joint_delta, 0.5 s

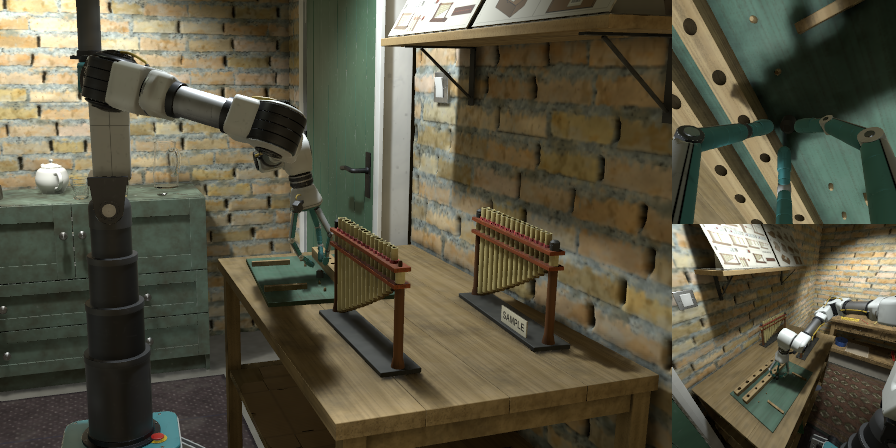R joints 77 37 -105 121 55 -76 -33, 513 -68 858, 22 1 -98, -54 83 -11, 27, tips 0 -20 199, 17 10 200, -17 10 200. Torso joints 416. Base. Camera 66 -1854 1333, 26 94 -20, 96 -26 1

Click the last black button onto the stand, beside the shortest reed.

R489495496490485509505500t500500500i500500500m500500500 B500500500
